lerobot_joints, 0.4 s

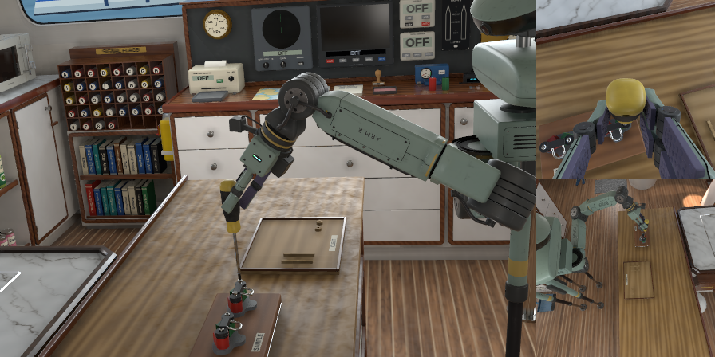R joints -87 107 61 99 66 78 1, 722 193 241, 55 -23 -80, -38 -93 1, 32. Torso joints 618. Base. Camera 584 1419 685, 6 -95 -31, -100 -4 -7
{"j1.pos": -86.7, "j2.pos": 106.6, "j3.pos": 61.1, "j4.pos": 98.7, "j5.pos": 66.2, "j6.pos": 77.8, "j7.pos": 0.6, "grip.pos": 26, "t1.pos": 618.2, "forward.pos": 0.0, "left.pos": 0.0, "turn_left.pos": 0.0}

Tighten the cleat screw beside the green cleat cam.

{"j1.pos": -74.8, "j2.pos": 114.0, "j3.pos": 66.7, "j4.pos": 84.9, "j5.pos": 64.9, "j6.pos": 95.8, "j7.pos": 1.7, "grip.pos": 0, "t1.pos": 617.9, "forward.pos": -0.2, "left.pos": 0.0, "turn_left.pos": 0.0}
